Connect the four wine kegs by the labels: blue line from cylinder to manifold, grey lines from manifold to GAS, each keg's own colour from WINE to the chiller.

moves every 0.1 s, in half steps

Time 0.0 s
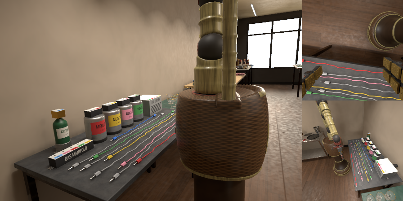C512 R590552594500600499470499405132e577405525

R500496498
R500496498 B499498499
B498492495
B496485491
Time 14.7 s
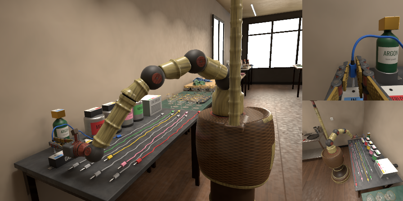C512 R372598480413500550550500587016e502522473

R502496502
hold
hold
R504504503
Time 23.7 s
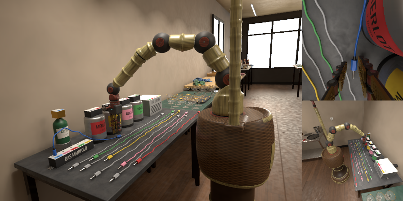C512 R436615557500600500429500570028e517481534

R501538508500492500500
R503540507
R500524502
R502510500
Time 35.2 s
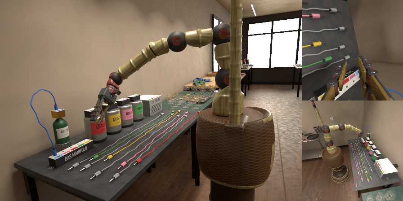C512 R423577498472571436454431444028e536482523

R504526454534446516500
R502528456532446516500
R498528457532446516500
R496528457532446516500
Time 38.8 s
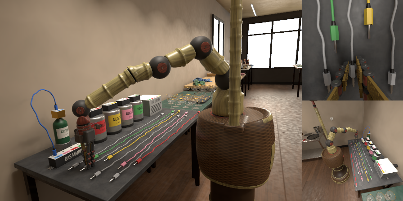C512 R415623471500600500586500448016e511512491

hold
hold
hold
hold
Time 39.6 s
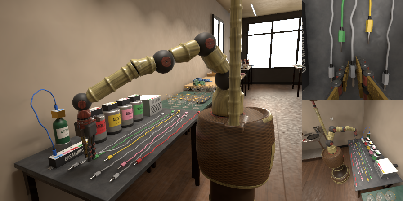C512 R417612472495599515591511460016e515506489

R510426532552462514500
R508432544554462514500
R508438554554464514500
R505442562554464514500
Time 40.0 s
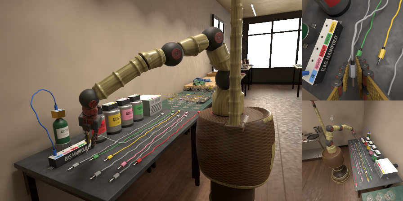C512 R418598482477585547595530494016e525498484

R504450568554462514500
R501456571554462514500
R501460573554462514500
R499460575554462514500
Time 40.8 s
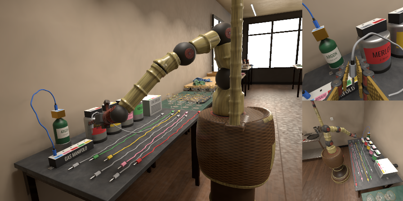C512 R412584511431529566572522566016e540498491

R444492551554462516500
R438502542550462515500
R441518534541468511500
R450538530527478507500
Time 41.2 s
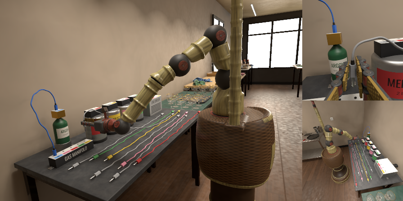C512 R398587520415503553553503585016e535512497

R470546519515488505500
R490544508
R502534502
R504522503
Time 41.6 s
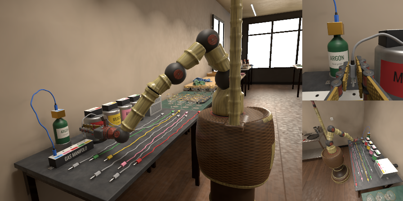C512 R395596521413500550550500587016e530522499

R504510503
hold
R502496500
hold
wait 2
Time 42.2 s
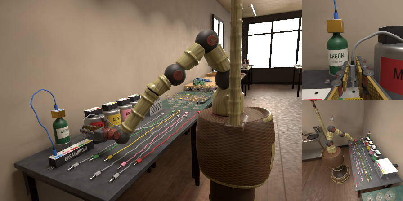C512 R395597522413500550550500587016e530523499

R502506502
R500516502e482518499
R502522502e478516498
R502518502e478514498
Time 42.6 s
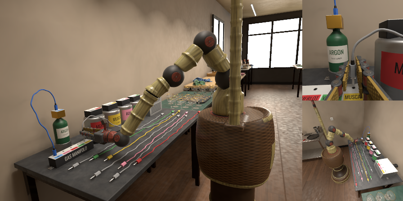C512 R395601522413500550550500587016e527525499

R504516501e482514497
R504518501
R502524500
R502522500498500498500
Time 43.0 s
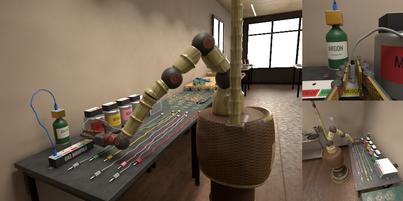C512 R395604522413499550550500587016e525527498

R504534501
R506542501497498493500
R508552501496498491500
R510560502494498489500
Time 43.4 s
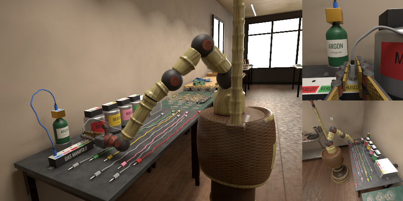C512 R395606522413498550550499587016e524530498

R511570504493498484500
R511568504493500484500
R511560504
R511556504
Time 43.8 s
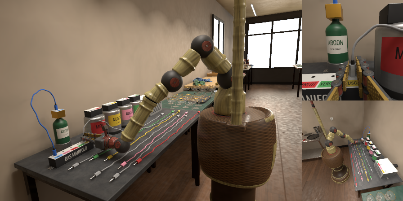C512 R395609522414499550550499586016e523532498

R508538503494498491500
R506518503495498495500
R504506503496498497500
R502496502498500500510
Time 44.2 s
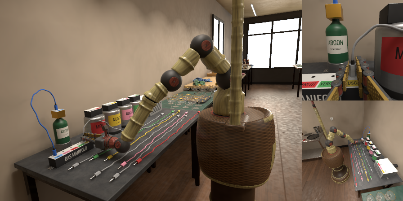C512 R395609522413499550550499587016e523530498

R502494502498500500508
hold
hold
hold
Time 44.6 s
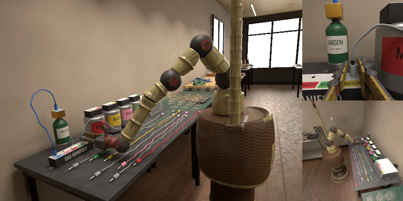C512 R395609522413500550550499587026e524530498

hold
hold
hold
hold
hold
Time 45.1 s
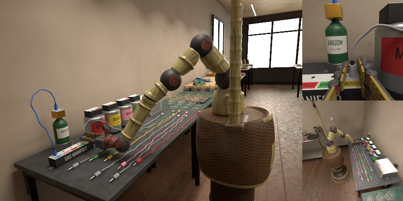C512 R395609522413500550550499587024e524529498

R524486488
R550476472
R577464457
R590458449496502499504
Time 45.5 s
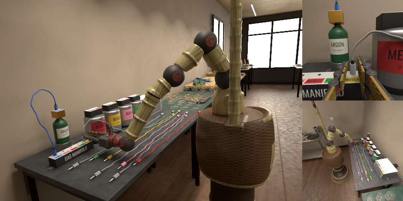C512 R404605517413500550550500587024e529522496

R588460451480514496500
R578466453463528491500
R568470451453536488500
R565472447452538485500
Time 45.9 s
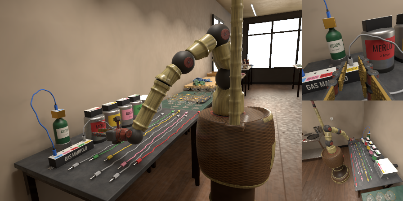C512 R421598506423517561563515576028e539506488

R561472442450538485500
R558474437450538485500
R553472432448536484500
R548474427448536484500
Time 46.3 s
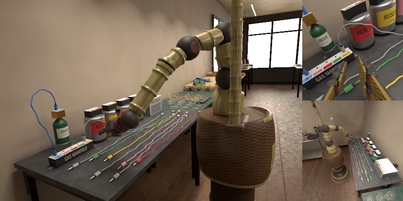C512 R433593494443548567582530548028e544491483

R542474424450538485500
R539478422450538485500
R529486416448536484500
R520494412448536484500
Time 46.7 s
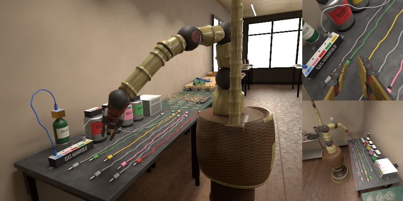C512 R441589477466575556594532513028e543481480

R501508415448536484500
R486522420448536484500
R472538432448536484500
R467550445450536487500
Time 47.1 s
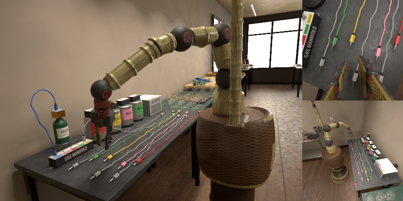C512 R438594461488594531595520477028e533483479

R471562460450534487500
R477564469453532489500
R487556481467522494500
R496546489482510497500
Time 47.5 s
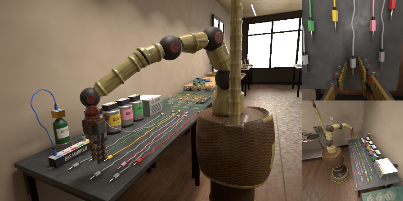C512 R433608454500600503588502453028e523491483

R499534496
R500522498
R502508500
R502500500
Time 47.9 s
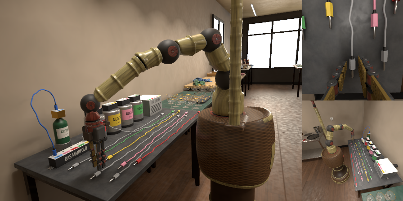C512 R432614453500600500588500452028e521495483

hold
hold
R504496501
R504500501
R504518503500502500500
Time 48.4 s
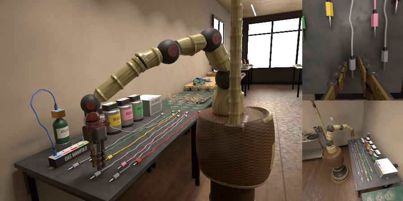C512 R432614453500600500588500452028e521495483

R504536503500504500500
R504538503
R502524500
R504512501
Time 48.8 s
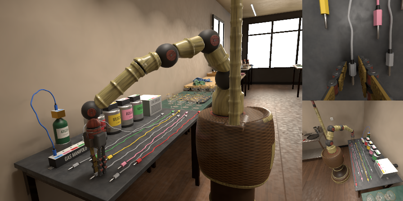C512 R432622453501600500587500451028e519499483

R504504501
hold
hold
R502496500500500500472
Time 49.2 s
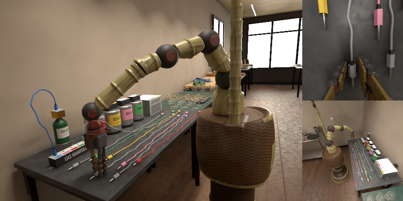C512 R433623453500600500587500451028e519500483

Re481486494
Re481484494
hold
hold
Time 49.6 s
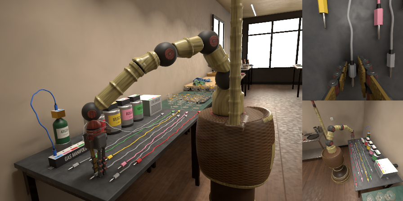C512 R433623453500600500587500451022e517497482

hold
hold
hold
hold
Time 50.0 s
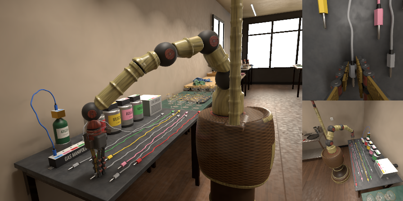C512 R433623453500600500587500451016e518497482

hold
hold
hold
R506470501506498503500
